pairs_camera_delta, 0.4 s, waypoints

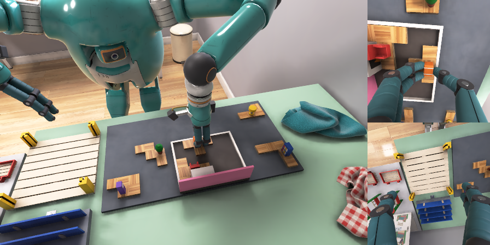R -377 -18 472, 5 67 74, 100 -8 1, 126, tips 0 -75 146, 12 74 147, -12 74 147. L 44 45 624, 4 69 72, -21 -70 68, 15, tips 0 16 145, 12 -16 146, -12 -16 146. Base. Camera 542, -4 -68 -74

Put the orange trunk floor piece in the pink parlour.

R: position x=+0 y=+0 z=+0 | L: position x=-1 y=-4 z=-5 grip=+21 thumb thumb_x=+0 thumb_y=+14 thumb_z=+0 index index_x=+0 index_y=-13 index_z=+0 middle middle_x=+0 middle_y=-13 middle_z=+0
